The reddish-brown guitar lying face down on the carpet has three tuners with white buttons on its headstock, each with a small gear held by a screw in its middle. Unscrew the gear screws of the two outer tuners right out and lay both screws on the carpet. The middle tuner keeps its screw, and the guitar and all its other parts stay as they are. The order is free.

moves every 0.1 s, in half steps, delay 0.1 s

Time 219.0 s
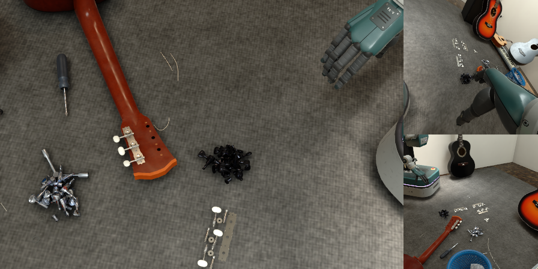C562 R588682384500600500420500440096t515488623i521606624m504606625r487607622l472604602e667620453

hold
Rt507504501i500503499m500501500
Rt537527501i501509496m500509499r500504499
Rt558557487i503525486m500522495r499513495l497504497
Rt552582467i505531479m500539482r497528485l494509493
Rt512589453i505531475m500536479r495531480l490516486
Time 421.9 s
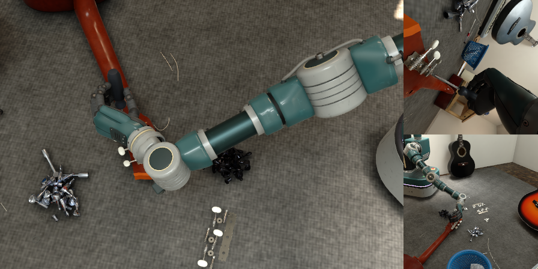C562 R472716382498524597400505496018t503529623i521560625m504563626r487565623l472560609e569670366

R504502498498496501500
R504502498498492501500
R504504500499486503500
R504504500497478504500
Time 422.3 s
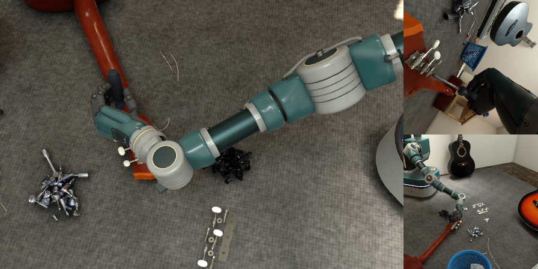C562 R472716382492525597401504491018t503529623i521560625m504563626r487565623l472560609e571675372

R506504499497468504500e531542592
R506504499497458506500
R508504498496448509500
R509504500496440509500
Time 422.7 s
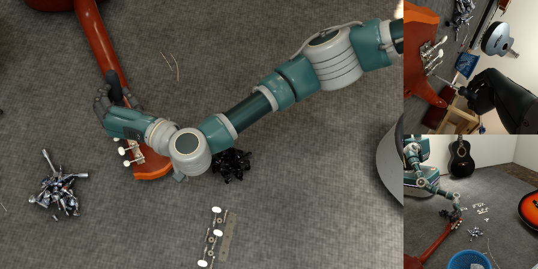C562 R472716382464526590407498463018t503529623i521560625m504563626r487565623l472560609e577682393

R509504500496436509500
R509504500496434509500
R510502502496434509500
R510502502496436509500
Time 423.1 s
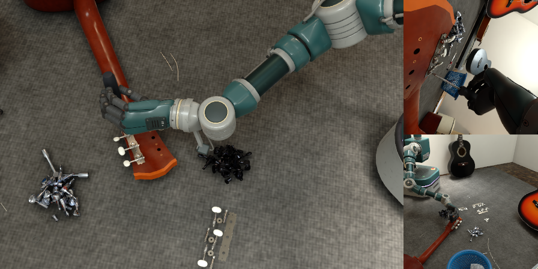C562 R472716381426524563433491426018t503529623i521561625m504563626r487565623l472560609e584678417

R509502500496442509500
R507502501495448507500e509466547
R506502503497452506500e495456537
R505502504498454505500
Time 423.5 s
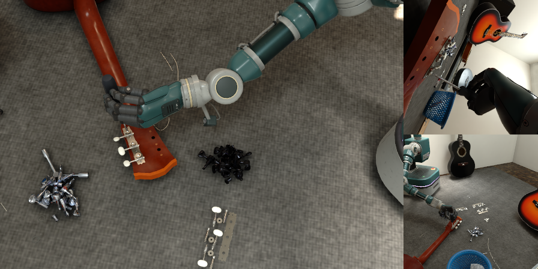C562 R472715380407520531466485407018t504529623i521561625m504563626r487565623l472560609e586670429

R506502503497456506500
R506502503497454506500
R505500504497446508500
R505500504497442508500
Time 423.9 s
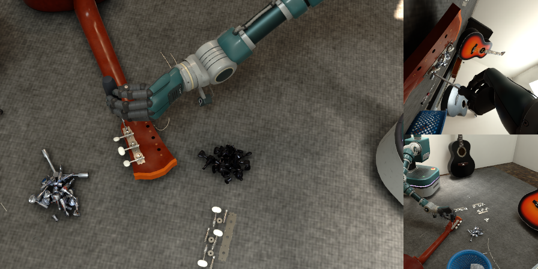C562 R472716379401515499499482402019t504528623i521561625m504563626r487564623l472560609e581662430

R506500503497444506500
R506502503498452505500
R504502503498466505500
R504500500499478503500
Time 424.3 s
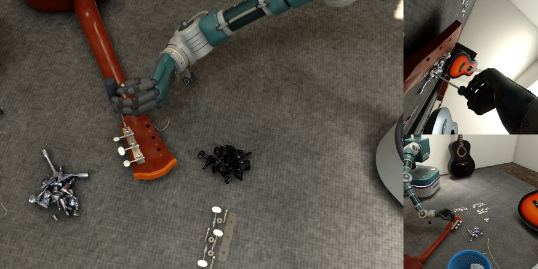C562 R473716379406510466532481407019t504529623i521561625m504563626r487564623l472560609e575664419

R504500498500488500500
hold
hold
hold
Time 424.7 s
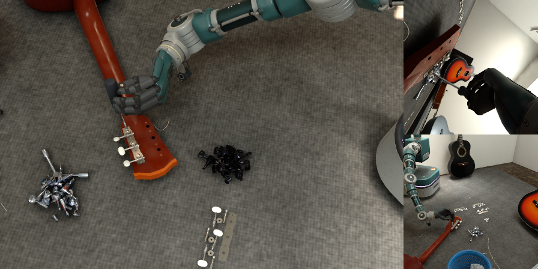C562 R473716379408510461537481409019t504529623i521561625m504563626r487564623l472560609e573666415

R502494499501500502500
R503488501503502501500
R501486502502516499500
R498486501503532496500
R498492496503546494500e529472564
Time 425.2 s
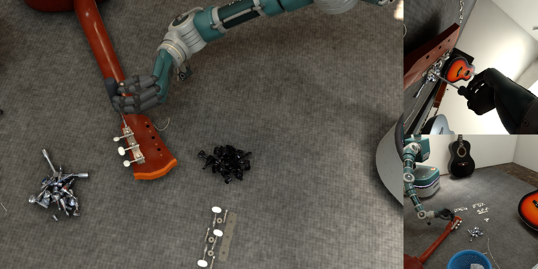C562 R473714379405511472526482405019t504528623i521561625m504563626r487564623l472560609e577661425

R497494495505554493500e531486549
R499500494504556491500
R500500496504552491500
R501500497503544492500e531548499
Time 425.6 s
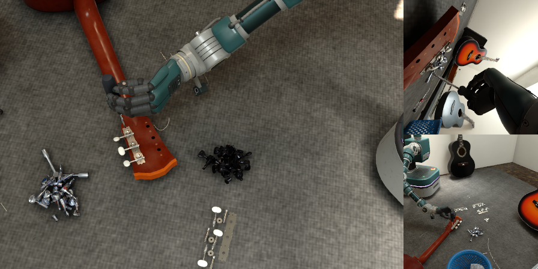C562 R472714380402517505492484402019t504528623i521561625m504563626r487564623l472560609e583663432

R501498497503540494500
R498498496504540495500m500492497
R498498496503544494500
R496498497505552493500
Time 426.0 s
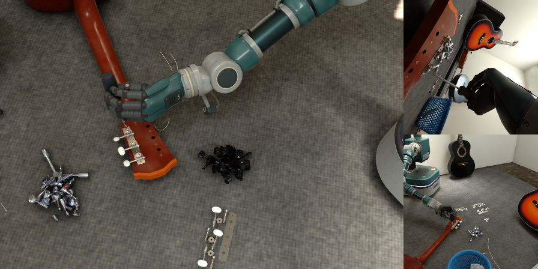C562 R472714380408521534463487408019t504528623i521561625m504563626r487564623l472560609e587672428

R496498497506558490500
R495502498507568487500
R493500499507580487500
R495498498507582487500
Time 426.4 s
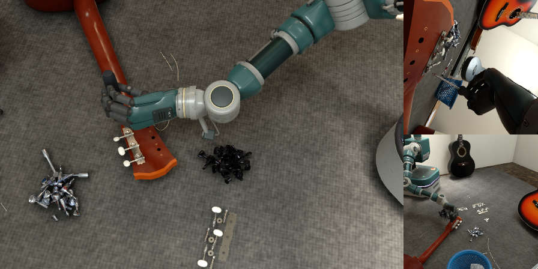C562 R471714381433525570427494432019t504528623i521561625m503563626r487564623l472560609e582680411

R496496497507576487500
R496496500506568490500
R496496497505558493500
R497498499506546494500
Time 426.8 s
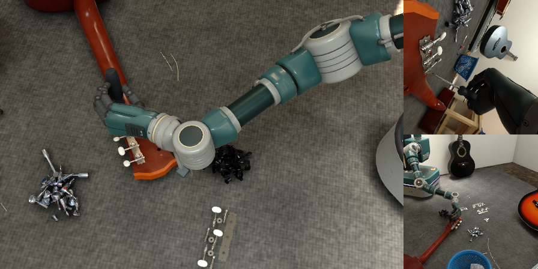C562 R472715383480526594402503478019t504528623i521561625m503563626r487564623l472560609e573678380

R500496500504530495500
hold
hold
R501496502501500502500
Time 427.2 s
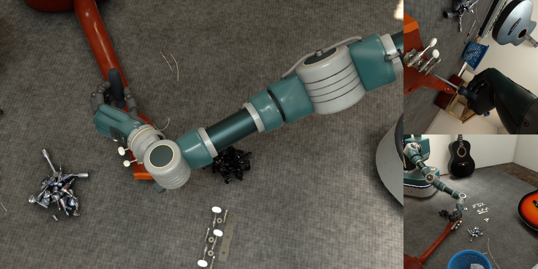C562 R472715382498525597400507496019t504528623i521561625m503563626r487564623l472560609e569671368

hold
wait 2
R503498501
R503500501
R502502499
